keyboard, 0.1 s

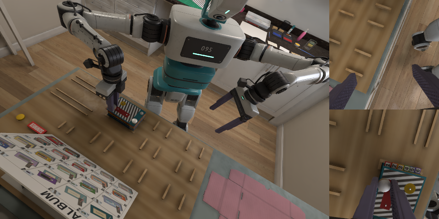R -95 588 425, -1 100 0, 39 1 92, 24. L 353 520 382, -34 94 0, -3 -1 100, 109. Camera 684, 18 78 59, 97 -23 0

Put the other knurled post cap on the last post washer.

R> d23 r1 w1 q2 x24
